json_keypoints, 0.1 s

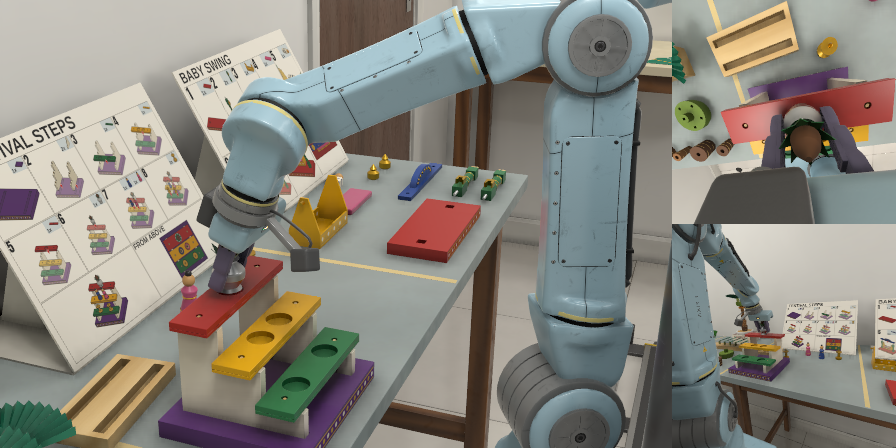R 431 84 166, 35 0 -94, -1 -100 -1, 36. Camera -41 933 617, 34 -86 -37, -93 -37 0
{"arm": {"points": [389.2, 83.6, 278.2, 431.6, 112.1, 166.0, 430.9, 55.7, 165.6]}}

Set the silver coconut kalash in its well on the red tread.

{"arm": {"points": [389.1, 83.5, 277.2, 431.6, 117.6, 165.1, 430.8, 50.2, 164.5]}}
